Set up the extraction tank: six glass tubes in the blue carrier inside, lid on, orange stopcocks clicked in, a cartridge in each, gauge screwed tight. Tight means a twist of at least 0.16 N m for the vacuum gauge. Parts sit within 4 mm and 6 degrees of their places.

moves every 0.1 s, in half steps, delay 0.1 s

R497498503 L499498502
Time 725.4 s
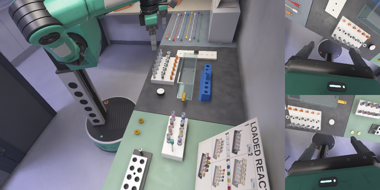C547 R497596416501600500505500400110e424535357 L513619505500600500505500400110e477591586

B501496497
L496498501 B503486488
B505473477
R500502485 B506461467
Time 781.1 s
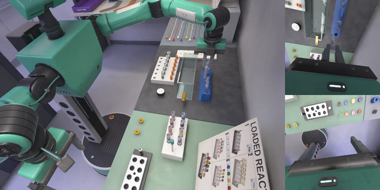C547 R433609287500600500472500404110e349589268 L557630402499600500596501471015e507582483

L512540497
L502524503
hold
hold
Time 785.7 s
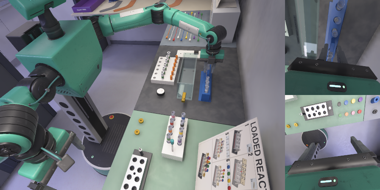C547 R433609287500600500472501404110e349589268 L568660427500600500596500471027e508598499

L498526501e499514496
L498514501e501508494
hold
hold
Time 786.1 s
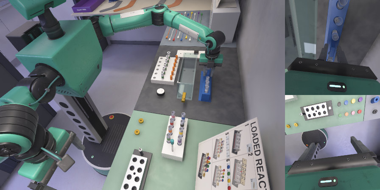C547 R433609287500600500472501404110e349590268 L568666427500600500596500471027e508600498

L499498503499500498473
hold
hold
hold
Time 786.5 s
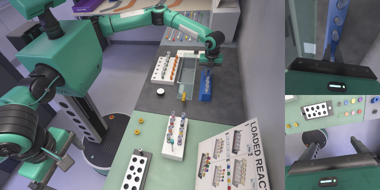C547 R433609287500600500472501404110e349590268 L568666427501600499596499471012e508601499

L498496501
L498484501
L497464502
L498434504
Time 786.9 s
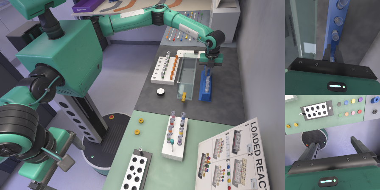C547 R433609287500600500472501404110e349590268 L568664427501600499596499471012e508600499

L498410504
L497398502
L495398503
L483402507
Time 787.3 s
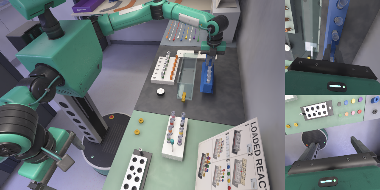C547 R433609287500600500472501404110e349590268 L568645427501600499596499471012e507592499

L467410512
L442432521
L418458528
L408482532e481490565
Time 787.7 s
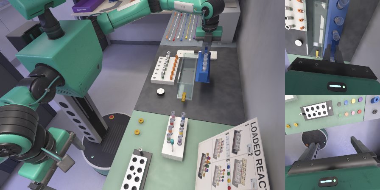C547 R433609287500600501472501404110e349590268 L559628430501600499596499471012e505584505

L414496530e481494558
L438508522e488504539
L463514513e494508520
L482510505e499504506
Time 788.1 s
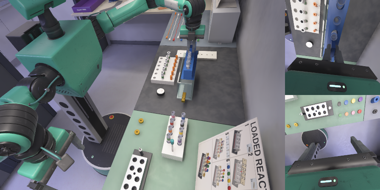C547 R433609287500600500472501404110e349589268 L543628435501600499596499471012e501582518

hold
hold
hold
L498506504500500500500
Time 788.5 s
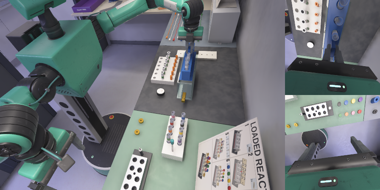C547 R433609287500600500472501404110e349589268 L542629435501600499596499471012e501583520

L499514503
L499520503
L498520501
L497524502
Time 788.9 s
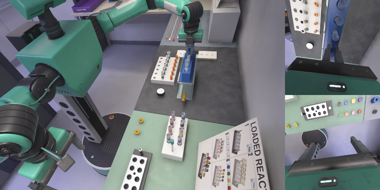C547 R433609287500600500472501404110e349589268 L542634435500600499596499471012e501585520

L498528504
L498540504
L498550501
L498554501
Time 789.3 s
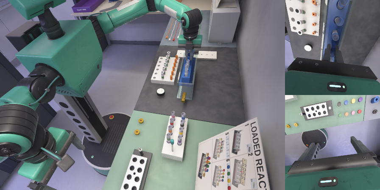C547 R433609287500600500472501404110e349589268 L542641435500600500596499471012e501588520

L498554501
L497554502
L498554504
L498546504
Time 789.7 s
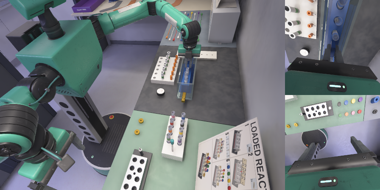C547 R433609287500600500472501404110e349590268 L542656435500600499596499471012e502595521

L499534503e503508493
L498524501e503504493
L498514501
hold
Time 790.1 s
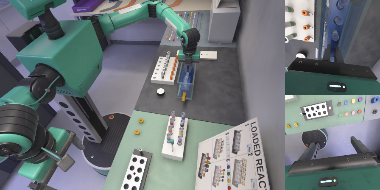C547 R433609287500600500472501404110e349589268 L542662435500600500596500471012e502597520

hold
hold
hold
L497498502500500500515
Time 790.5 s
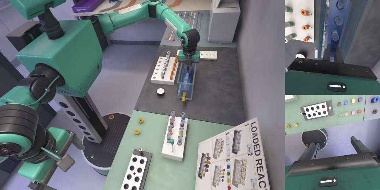C547 R433609287500600500472501404110e349589268 L542663435500600500596499471012e502597520

hold
hold
hold
L499496503
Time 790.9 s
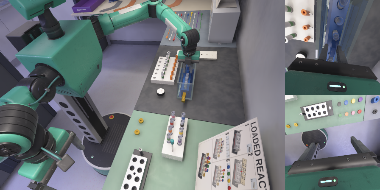C547 R433609287500600500472501404110e349589268 L542663435500600500596500471027e502597520

L499482503
L498462501
L498434501
L500412507500498500500
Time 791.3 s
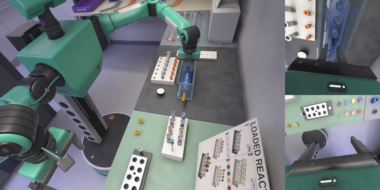C547 R433609287500600500472500404110e349589268 L542657435500600500596500471027e502595520

L507408524500488500500
L515422545500474500503
L525458570500460500500
L532490589500450500500
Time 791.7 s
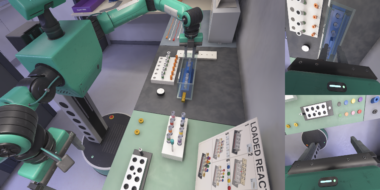C547 R433609287500600501472501404110e349589268 L544639442501600499599499485030e500588524

L538512597500442500500e478504546
L538520597500436500500e477506544
L536520594500434500500e479508538
L533520591500434500500
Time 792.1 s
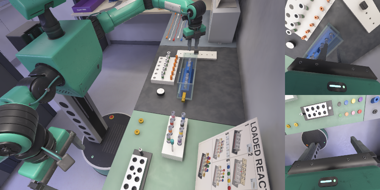C547 R433609287500600500472501404110e349589268 L553642463500600500595500531030e495589535

L533520591500434500500
L535522592500434500500
L536522594500436500500
L536526594500438500500
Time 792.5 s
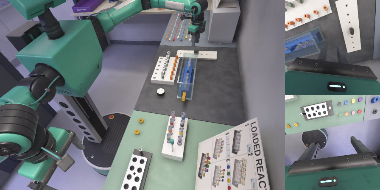C547 R433609287500600500472501404110e349589268 L561647483500600499567500574030e490592543

L535538589502444499500
L530552578502452499500
L518574553500468500500
L508586526500484500500e504522495
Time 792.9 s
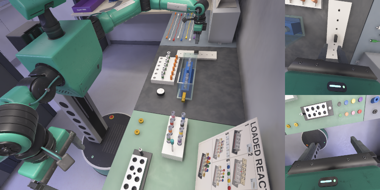C547 R433609287500600500472500404110e349589268 L569657501500600499533500595030e487596547

L503570508e506520494
L500542500e504516492
L497520499
hold
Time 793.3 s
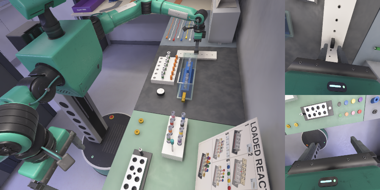C547 R433609287500600500472500404110e349589268 L570671503500600500529500596030e488601546

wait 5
L497498499
hold
hold
L498508501
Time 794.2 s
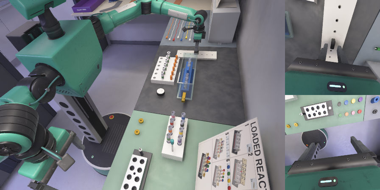C547 R433609287500600500472500404110e349589268 L570671503500600500529500596030e488601546

L498522501502498499500
L498532501
L498536501
L498528501
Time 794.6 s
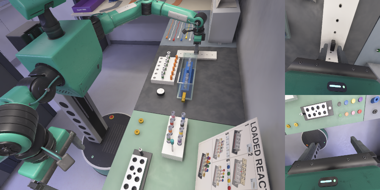C547 R433609287500600500472500404110e349589268 L570676503500600500528500596030e488602546

L498518501499500498470
L498508501
hold
hold
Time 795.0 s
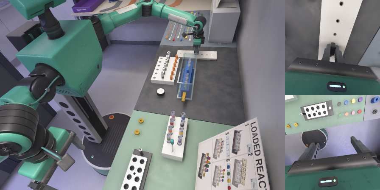C547 R433609287500600500472500404110e349589268 L570680503501600500528500596014e488604545

L498496501
L498484501
L498466501
L497434499
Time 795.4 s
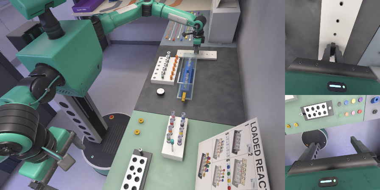C547 R434609287500600500472500404110e349589268 L570679503501600500528500596014e488604546

L497410499
L498398497500502500500
L496398491500506500500
L487408470500522500500
